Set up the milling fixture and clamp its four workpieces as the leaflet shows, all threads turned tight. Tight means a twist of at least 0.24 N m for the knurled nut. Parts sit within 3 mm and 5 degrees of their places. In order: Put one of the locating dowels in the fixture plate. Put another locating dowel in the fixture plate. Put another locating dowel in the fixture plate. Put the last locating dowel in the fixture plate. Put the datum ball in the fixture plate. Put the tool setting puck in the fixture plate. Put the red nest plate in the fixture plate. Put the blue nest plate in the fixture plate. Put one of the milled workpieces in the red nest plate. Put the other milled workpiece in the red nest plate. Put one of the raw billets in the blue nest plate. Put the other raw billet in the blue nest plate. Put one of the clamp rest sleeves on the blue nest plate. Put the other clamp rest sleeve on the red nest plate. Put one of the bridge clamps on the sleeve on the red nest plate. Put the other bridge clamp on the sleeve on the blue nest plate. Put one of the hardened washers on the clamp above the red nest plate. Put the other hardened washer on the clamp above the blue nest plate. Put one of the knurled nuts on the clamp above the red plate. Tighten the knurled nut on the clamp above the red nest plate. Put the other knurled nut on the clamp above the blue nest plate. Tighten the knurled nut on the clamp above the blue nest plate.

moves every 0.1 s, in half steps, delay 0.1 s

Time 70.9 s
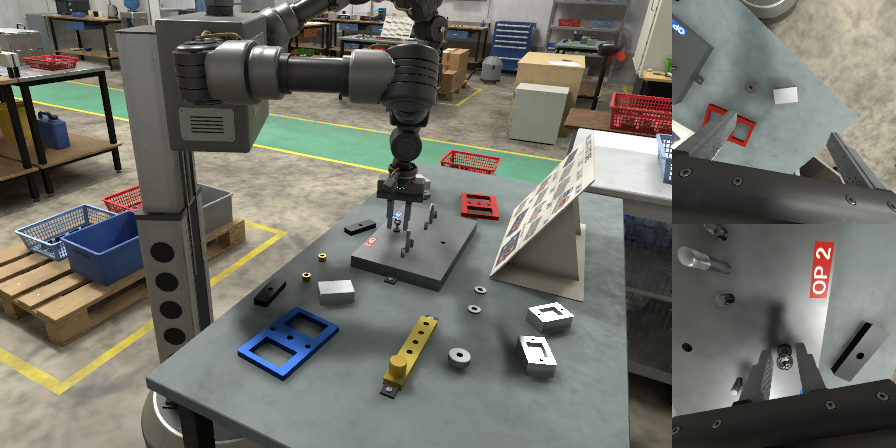C526 R543630523500600500403500522028e534530470 L568576619500600500500500600110e517492651

R498432486
R496430470500500500516
R492444438e478450436
R490466410
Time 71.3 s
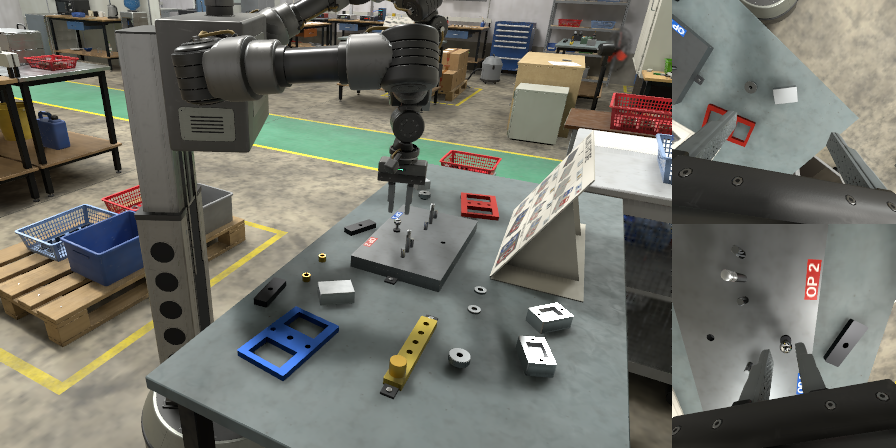C526 R543616519500600500403500522034e531521463 L568576620500600500500500600110e517492651

R489486390
R489496384
R487502382
R487500384e446496402
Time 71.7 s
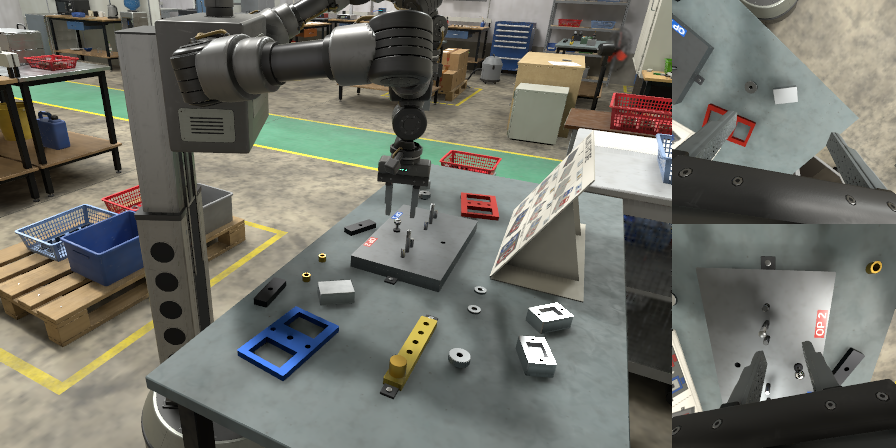C526 R540614497500600500403500522044e523519442 L568575619500600500500500600110e516492651

R487500384e440496406
R489498386e436498412
R487500384e430506414
R489498384e428504422
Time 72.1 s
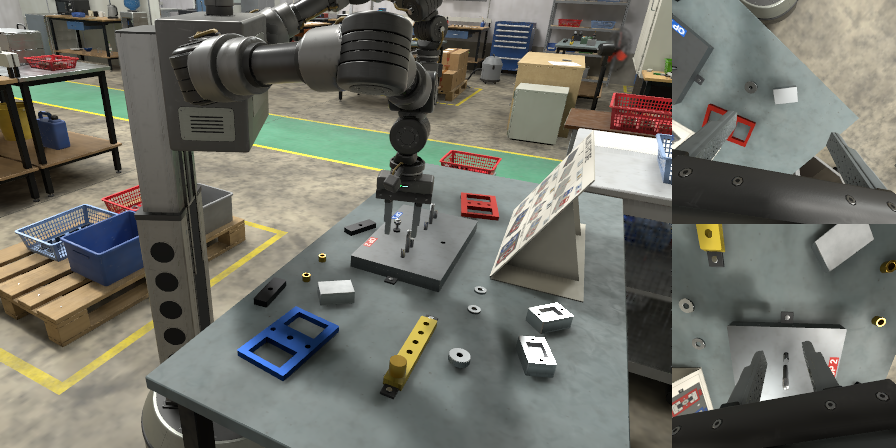C526 R538614474500600500403500522044e509519423 L568576619500600500500500600110e517492651

R487502384e426508428
R487500384e424506434
R487500386
R489498386
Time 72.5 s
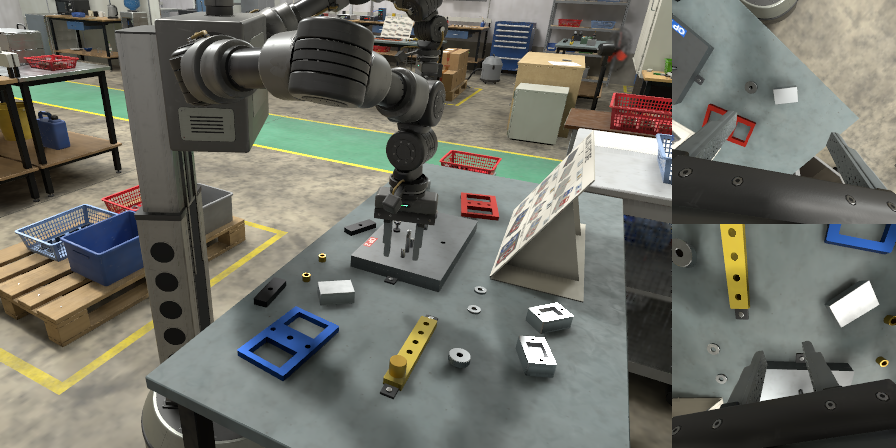C526 R535614450500600500403500522044e494520409 L568576619500600500500500600110e517492651

R489500384
R487500384
R487500384
R489502386e450506476
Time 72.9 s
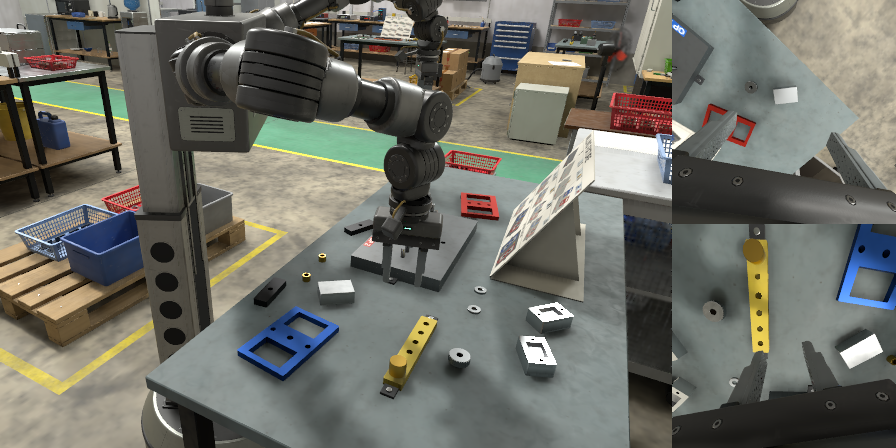C526 R533614430500600501403500522044e483523402 L568576619500600500500500600110e517492651

R489512392
R490522402
R492540426
R496552454
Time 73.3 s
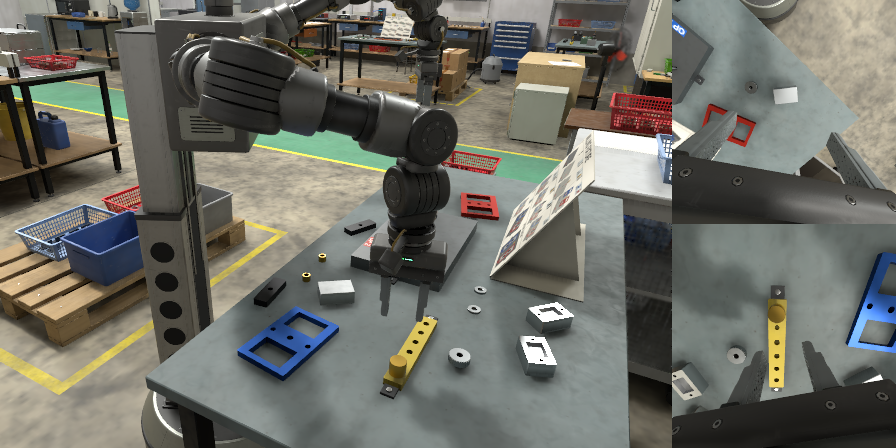C526 R530617405500600501403500522044e474527398 L568576619500600500500500600110e517492651

R500548480
R500532494e504520500
R500514500
hold
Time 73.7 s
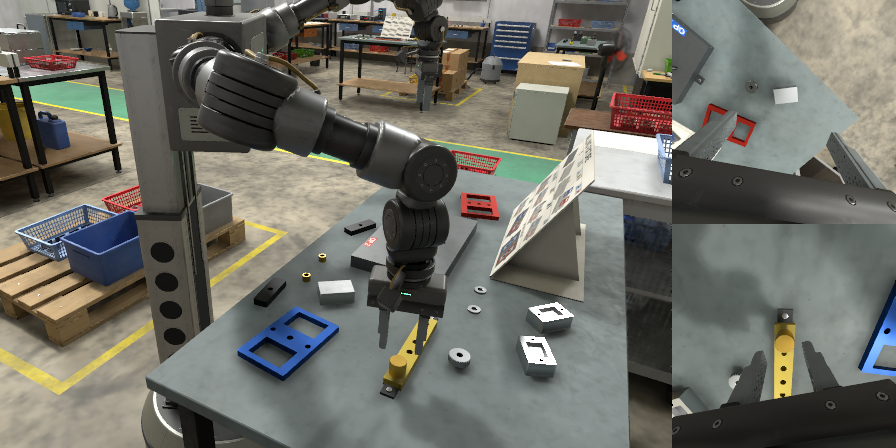C526 R530625401500600500403500522044e475530398 L568576619500600500500500600110e517492651

R500500502
hold
hold
hold
R500506500
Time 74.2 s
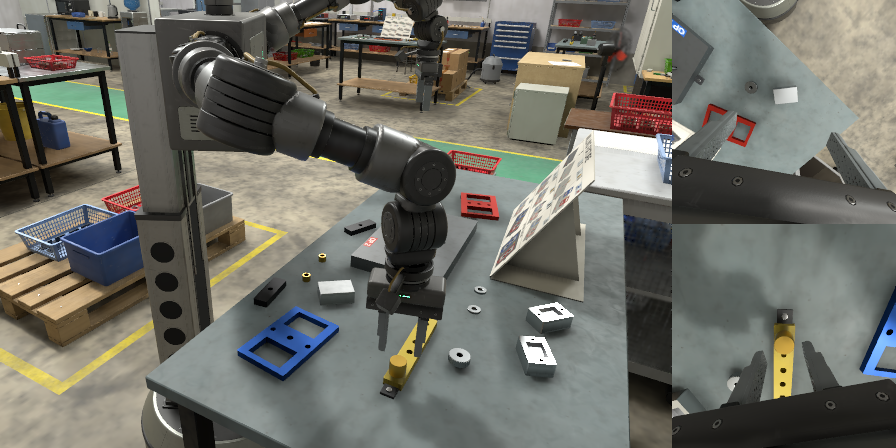C526 R530626401500600500403500522044e475530398 L568576619500600500500500600110e517492651

R500516500
R500528500
R502534500e508520502
R500534500e506522504
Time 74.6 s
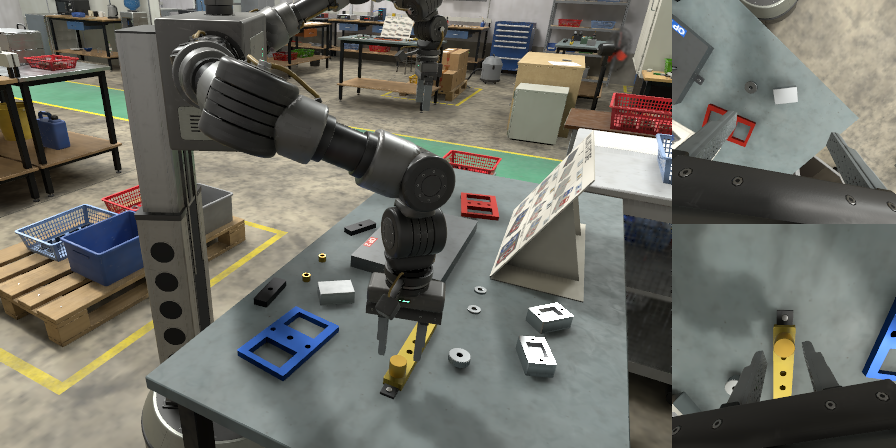C526 R530630401500600500403500522044e476533398 L568575619500600500500500600110e517492651

R500530502e506516502
R500520502e504510502
R500514500
hold
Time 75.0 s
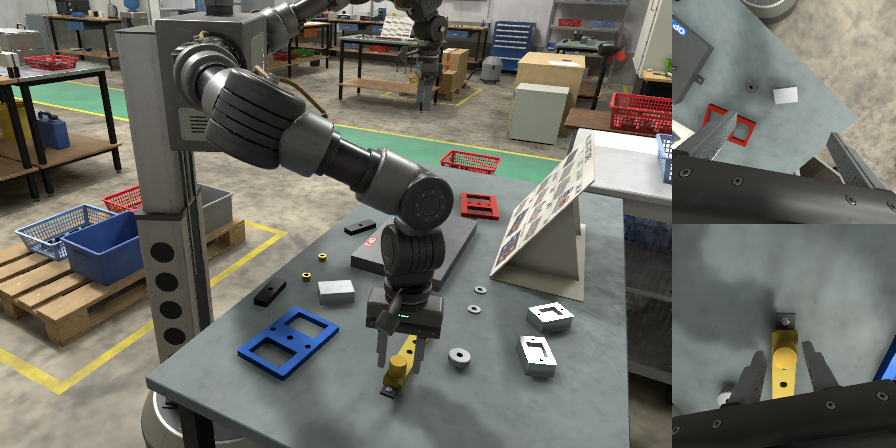C526 R530635402500600500403500522044e477535399 L568576619500600500500500600110e517492651

R500502500
hold
R500500500500500500460
R500500500500500500460
R500500500500500500460
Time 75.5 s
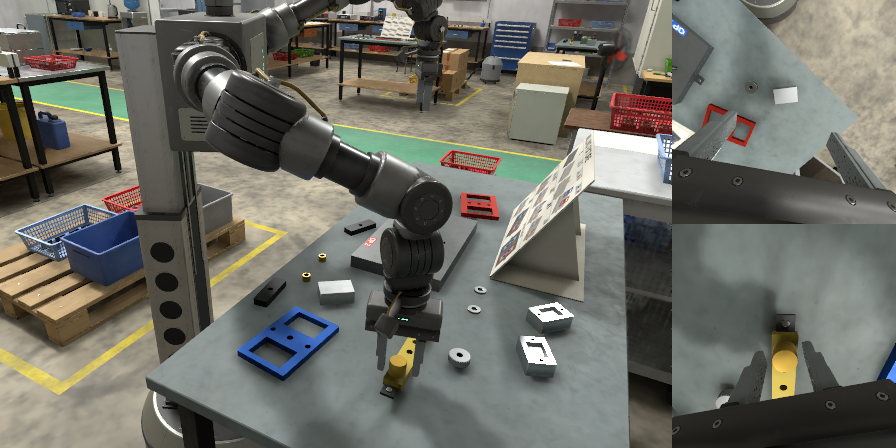C526 R530636402500600500403500522044e477535399 L568576619500600500500500600110e517492651

R500500500500500500470
hold
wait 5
R500486500
R500472502
